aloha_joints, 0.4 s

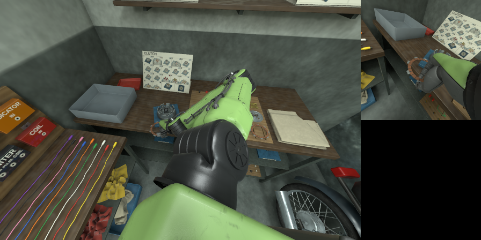R joints -50 78 133 -60 122, 327 -361 87, 18 19 -97, 71 -70 0, 4, tips 15 34 124, 16 60 125, 7 45 63, -10 43 56. Torso joints 798. Base. Head -66 52. Camera 80 -69 696, 25 -56 -79, -91 -41 0
[-0.873, 1.361, 2.324, -1.039, 2.127, 0.04, 0.015, 0.034, 0.124, 0.016, 0.060, 0.125, 0.007, 0.045, 0.063, -0.010, 0.043, 0.056, 0.798, 0.000, 0.000, 0.000, -1.153, 0.909]

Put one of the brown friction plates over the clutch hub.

[-0.853, 1.314, 2.313, -1.030, 2.076, 0.00, 0.017, 0.047, 0.120, 0.018, 0.048, 0.121, 0.007, 0.045, 0.063, -0.010, 0.042, 0.056, 0.839, 0.000, 0.000, 0.000, -1.152, 0.909]
